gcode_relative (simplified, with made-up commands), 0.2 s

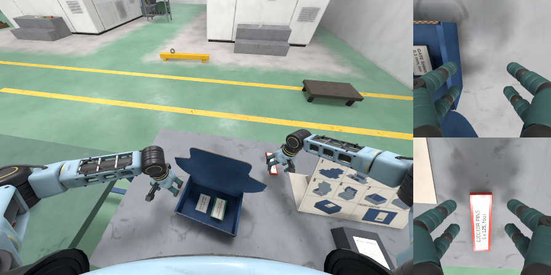R 471 -361 65, 0 0 -100, 10 100 0, 63, tips 19 -40 131, 19 39 131, -19 40 131, -19 -40 131. L 342 160 122, 0 0 -100, 32 95 0, 62, tips 19 39 131, 19 -39 131, -19 -39 131, -19 39 131. Base. Head 0 50. Camera 131 -1 703, 64 0 -77, 0 -100 0

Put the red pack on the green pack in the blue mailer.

T1 G91 G1 X26.3 Y-3.6 Z-17.3 A0.0 B0.0 C0.0 S53.2
T1 M100 (thumb) 0.0 2.5 0.0
T1 M100 (index) 0.0 -2.7 0.0
T1 M100 (middle) 0.0 -2.7 0.0
T1 M100 (ring) 0.0 2.7 0.0
T2 G91 G1 X0.0 Y0.0 Z0.0 A0.0 B0.0 C0.0 S61.4
